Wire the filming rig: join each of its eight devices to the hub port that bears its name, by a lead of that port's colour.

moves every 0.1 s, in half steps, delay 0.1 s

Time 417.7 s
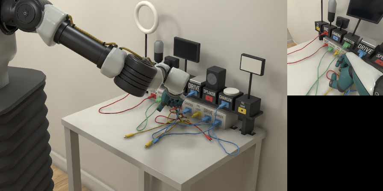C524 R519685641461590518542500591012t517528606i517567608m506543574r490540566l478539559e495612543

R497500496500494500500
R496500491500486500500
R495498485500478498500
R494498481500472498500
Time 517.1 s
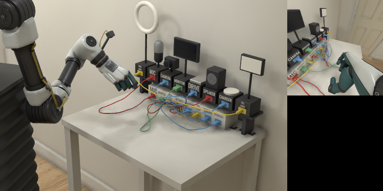C524 R487666647535586537571501430029t516517607i516577607m506543574r490540566l479540559e421658582

hold
hold
R500498500
hold
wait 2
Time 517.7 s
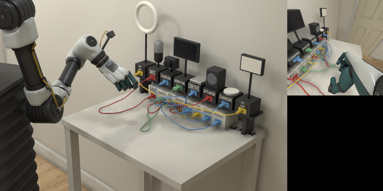C524 R487666647535586536571501430029t516517607i516577607m506543574r490540566l479540559e421658582

hold
hold
hold
hold
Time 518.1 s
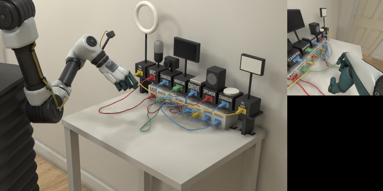C524 R487666647535586536571501430029t516517607i516577607m506543574r490540566l479540559e421658582

hold
hold
hold
hold
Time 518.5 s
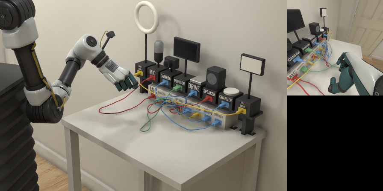C524 R487666647535586536571501430029t516517607i516577607m506543574r490540566l479540559e421658582

done
